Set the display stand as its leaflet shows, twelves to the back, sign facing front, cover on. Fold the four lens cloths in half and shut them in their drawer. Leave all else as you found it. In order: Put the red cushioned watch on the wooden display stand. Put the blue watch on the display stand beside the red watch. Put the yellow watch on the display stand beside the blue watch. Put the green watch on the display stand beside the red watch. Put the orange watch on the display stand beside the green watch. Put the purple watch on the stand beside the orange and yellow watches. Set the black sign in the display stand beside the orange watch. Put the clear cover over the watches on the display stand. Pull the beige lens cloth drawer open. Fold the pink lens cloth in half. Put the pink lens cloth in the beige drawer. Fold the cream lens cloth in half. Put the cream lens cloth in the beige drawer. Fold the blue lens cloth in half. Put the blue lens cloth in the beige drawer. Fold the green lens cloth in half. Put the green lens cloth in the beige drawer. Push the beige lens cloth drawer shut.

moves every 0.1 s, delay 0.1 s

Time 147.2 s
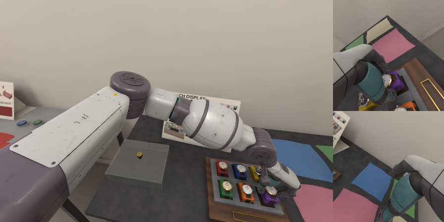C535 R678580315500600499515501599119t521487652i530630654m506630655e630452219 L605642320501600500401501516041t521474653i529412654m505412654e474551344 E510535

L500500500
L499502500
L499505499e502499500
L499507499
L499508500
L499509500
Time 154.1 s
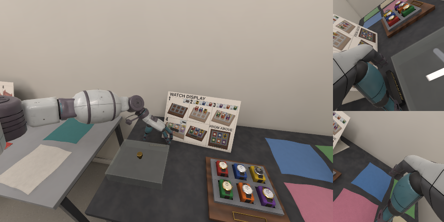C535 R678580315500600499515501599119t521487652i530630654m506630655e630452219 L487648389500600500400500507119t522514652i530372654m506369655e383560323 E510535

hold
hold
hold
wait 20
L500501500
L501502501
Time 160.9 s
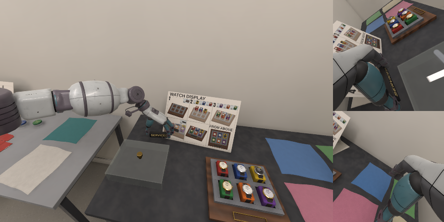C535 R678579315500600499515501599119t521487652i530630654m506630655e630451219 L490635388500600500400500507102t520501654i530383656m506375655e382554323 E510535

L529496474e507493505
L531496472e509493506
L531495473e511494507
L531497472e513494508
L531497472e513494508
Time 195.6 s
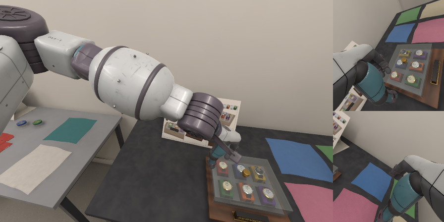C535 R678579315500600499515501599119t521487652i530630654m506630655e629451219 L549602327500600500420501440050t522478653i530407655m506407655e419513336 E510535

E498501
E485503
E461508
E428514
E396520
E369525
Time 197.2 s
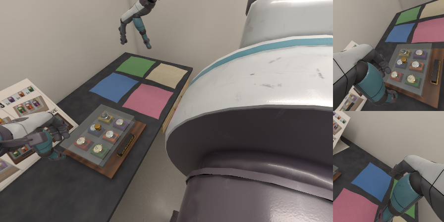C550 R462575420501600500407501536119t521487652i530630654m506630655e545447351 L421597296500600500541500409050t522478653i530407655m506407655e384508172 E433550

hold
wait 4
R499501500
R497502500500500501500
R496503500501500501500
R495504500501500502500
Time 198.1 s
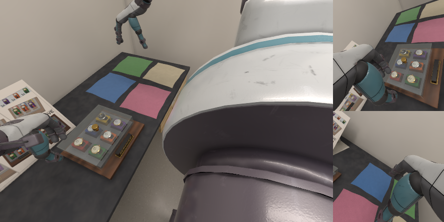C550 R459575419500600500406500535119t521487652i530630654m506630655e544447352 L421597295500600500542501409050t522478653i530407655m506407655e385508170 E432550

R493505499501500502500
R492506499501500502500
R491507499501500502500
R490508499502500503500
R488508499502500504500
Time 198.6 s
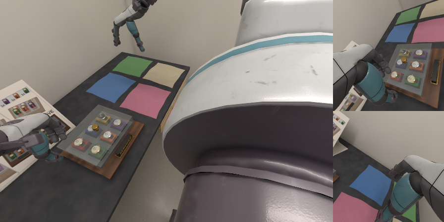C550 R455578419497600502406496535119t521487652i530630654m506630655e545450355 L421597295500600500542501409050t522478653i530407655m506407655e385508170 E432550

R487508499502500504500
R487510498502500504500e506513513
R486510497502500504500e507514514
R485510497502501504500
R484510497502501504500
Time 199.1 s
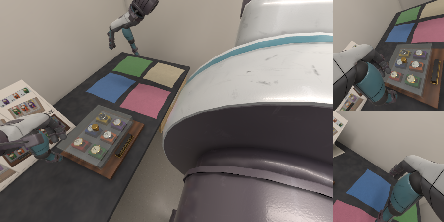C550 R447583418490599505407489535119t521487652i530630654m506630655e549457362 L420598295500600500542501409050t522478653i530407655m506407655e385508170 E432550

R484511496503502504500
R484510496503502504500
R484509495502502504500
R484509493502502503500e513527518
R484510492502502503500e515530519
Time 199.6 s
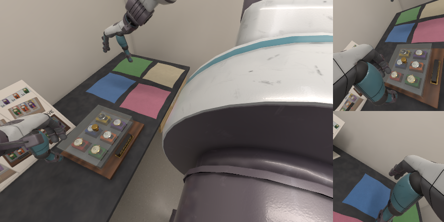C550 R439588415484598509409482538119t521487652i530630654m506630655e554467370 L420598295500600500542501409050t522478653i530407655m506407655e385508170 E432550

R485509492502503503500e514532519
R485508492502503503500e514532518
R487508491502503502500e513533517
R488508490501503501500e513537517
R488506489501503501500e513539517
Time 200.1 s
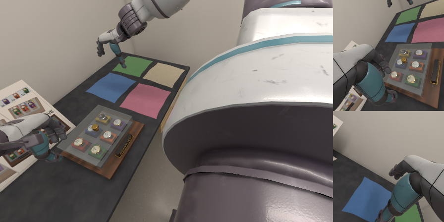C550 R431593411481597513412477541119t521487652i530630654m506630655e560482380 L420598295500600500542500409050t522478653i530407655m506407655e385508170 E432550

R490506487500504500500e512540516
R491506486500503500500e511541515
R493507486499503499500e510543514
R495504485499503498500e509542512
R497504483499503497500e508544511
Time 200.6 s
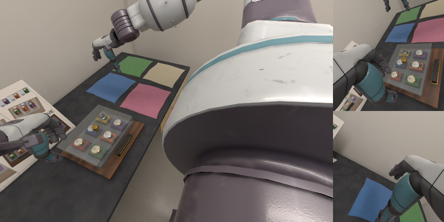C550 R427596404483598514414478547119t521487652i530630654m506630655e565502388 L420597295500600500542501409050t522478653i530407655m506407655e385508170 E432550

R498504482498502496500e507545510
R500504481498500495500e505548509
R501504481498497494500e504546507
R501505483500492493500e503547506
R501507487501486493500e501541503
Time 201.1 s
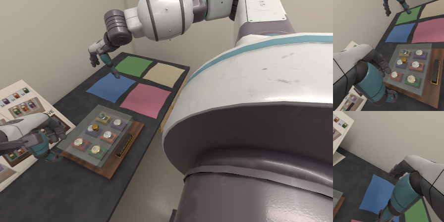C550 R427598394491599511412487546119t521486652i530630654m506630655e568526393 L421597295500600500542501409050t522478653i530407655m506407655e385508170 E432550

R500506493503483494500e503533500
R500505498504481495500e502527500
R500505501504481497500e504528500
R502504503503482499500e507530497
R507509504500485501500e510537494
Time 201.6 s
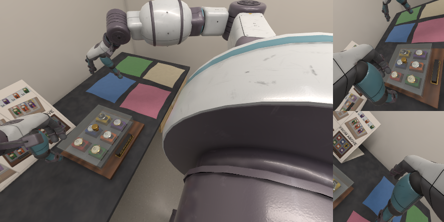C550 R427601391495599515401493515119t521486652i530630654m506630655e569544393 L420597295499600500542501409050t522478653i530407655m506407655e385508170 E432550

R509509504497489503500
R512509505494493505500
R513506506492495506500e516544485
R517509506491497506500e517538483
R519508508492498506500
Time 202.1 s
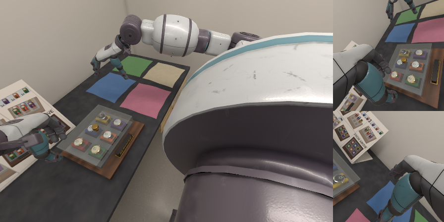C550 R432604393486599505401486500119t521486652i530630654m506630655e577567388 L421597295500600500542501409050t522478653i530407655m506407655e385508170 E432550

R523510509493498506500
R525508511493498507500e520538476
R527509513494499508500e522534474
R530509514495500508500e522532472
R533508514495501508500e522532470
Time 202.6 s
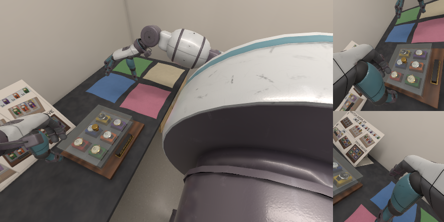C550 R444609399473596492404473499119t521486652i530630654m506630655e588587376 L421597295500600500542501409050t522478653i530407655m506407655e385508170 E432550

R536508515496502508500e522529468
R539510515497502508500e522526467
R540508515498502508500e521523467
R543510514498503507500e521521466
R544509514498504507500e520519466
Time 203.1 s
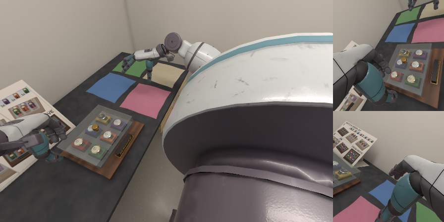C550 R463612407458590488409459505119t521486652i530630654m506630655e600602360 L420598295500600500542501409050t522478653i530407655m506407655e385508170 E432550

R545508513499504507500e520517465
R547508512500505507500e519515465
R548507511501505507500e519512465
R549508510501505506500e518510465
R548506509502506506500e517508466
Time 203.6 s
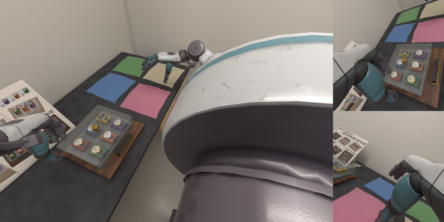C550 R486616414445583492416447512119t521486652i530630654m506630655e611611341 L420597295500600500542501409050t522478653i530407655m506407655e385508170 E432550

R548506507502506505500e516507467
R548505506503506504500e515506468
R547504505503506504500e513504469
R546503503503506504500e513503469
R544503501503506504500e512501471
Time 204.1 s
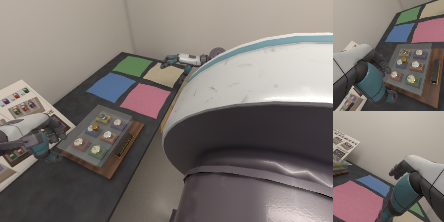C550 R511618419438578502423438518119t521486652i530630654m506630655e619615324 L420597295500600500542501409050t522478653i530407655m506407655e385509170 E432550

R543503501503506503500e511501472
R541501500503505502500e509500475
R539502499503505502500e508500476
R535501499503505502500e508499477
R533500498503505502500e507499479
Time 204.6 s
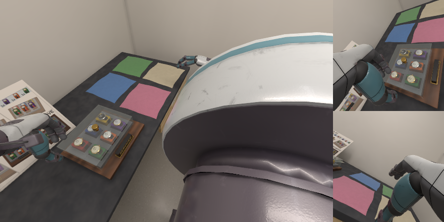C550 R532619420434574513429433522119t521486652i530630654m506630655e625616309 L420598295500600500542501409050t522478653i530407655m506407655e385508170 E432550

R530500498503504501500e506499481
R527500497503504501500e505499483
R524500497502504501500e505498485
R521499498501503500500e504498488
R517499498501502500500e503498491
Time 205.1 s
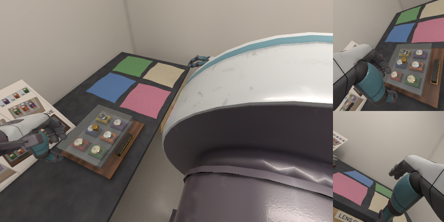C550 R547618420433571521433430524119t521486652i530630654m506630655e628615299 L421597295500600500542500409050t522478653i530407655m506407655e385508170 E432550

R513499499502502500500e502499492
R510500499e502499493
R506500499e501500496
R503500499e501499499
R501500500500500500500e500500499
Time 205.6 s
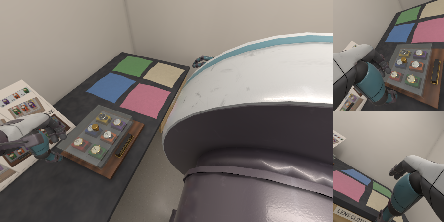C550 R552618419434571524433430524119t521486652i530630654m506630655e629615296 L420597295500600500542500409050t522478653i530407655m506407655e385508170 E432550

R500500500e500500499
Re500500499
hold
R500502500500500501500t500501500i500499500
R500505499t500506501i500496501m500498500
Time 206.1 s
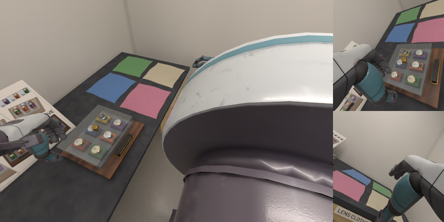C550 R552618419434571524433429524119t521486652i530630654m506630655e629615296 L420598295500600500542501409050t522478653i530407655m506407655e385508170 E432550

R501513497501500502500t500502501i500498501m500497500
R502524496502500504500t500504501i500496501m500495500
R502532495502500506500t500506500i500493500m500493500e481524489
R502535494502500506500i500490500m500491500e480524489
R503535493502500506500t500507500i500490500m500490500e479523489
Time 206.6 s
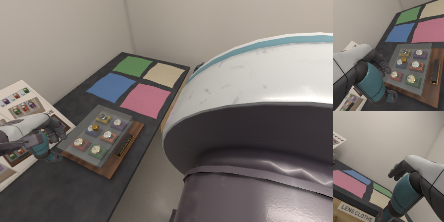C550 R553628417429565526439424522107t522495653i530621655m506623654e624622292 L421597295500600500542500409050t522478653i530407655m506407655e385508170 E432550

R502536493502500506500t500508500i500491500m500489500e477522491
R502536494502500506500t500510500i500490500m500489500e478520493
R502536494502500506500t500511500i500490500m500489500e479519494
R503536494502500505500t500511500i500489500m500489500
R502535494502500506500t500511500i500489500m500489500
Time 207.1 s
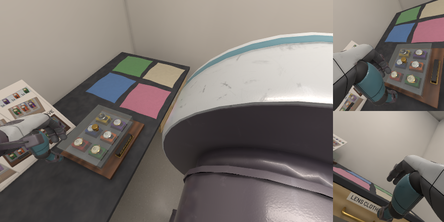C550 R554646414422555529448417519076t522508653i530604655m506606654e612634287 L421598295500600500542500409050t522478653i530407655m506407655e385508170 E432550

R502535494502500506500t500511500i500489500m500489500
R501534495502500505500t500510500i500494500m500490500
R497530498501500503500t500509500i500495500m500495500
R490524502500500502500t500508500i500495500m500495500e490506506
R485518505t500502500i500495500m500498500
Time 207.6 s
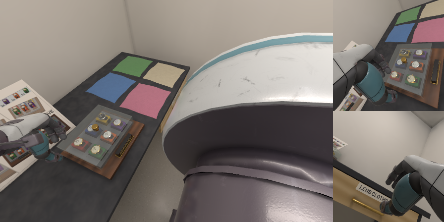C550 R554662412417547531456412517047t522524653i530591655m506591654e601642287 L421597295500600500542501409050t522478653i530407655m506407655e385508170 E432550

R484515506t501511498i500489498m500494499
R483514506t500501500i500499500m500499500
R483514506t500503500i500499500m500498500
R483514507t499497501i500505501m500501501
R483514507m500501500
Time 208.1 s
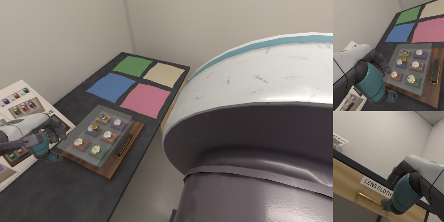C550 R545670415417547530457412517036t522530653i530585654m506587654e596645291 L421597295500600500542500409050t522478653i530407655m506407655e385508170 E432550

R483514507
R484514507t500499500
R487511506
R491507503
R496504501
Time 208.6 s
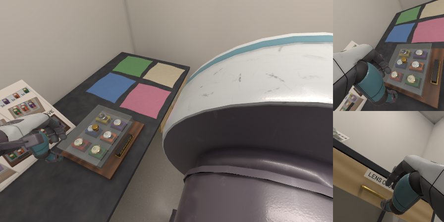C550 R537677418417547530457412517039t521528653i530588655m506588654e590648295 L421597295500600500542500409050t522478653i530407655m506407655e385508170 E432550

R499502500
hold
hold
R498500500
R496501501
R491502503
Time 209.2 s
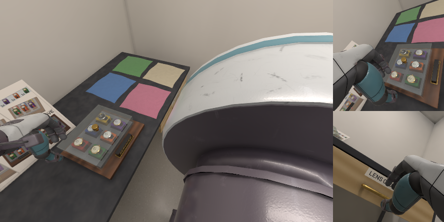C550 R536677419417547530456412517040t521528653i530588655m506588654e589648295 L420597295500600500542500409050t522478653i530407655m506407655e385508170 E432550

R486503505t500501500i500499500m500499500
R484504505e495501505
R486504505t500502500i500498500
R488505504i500498500
R489505504t500506499i500495499m500498500
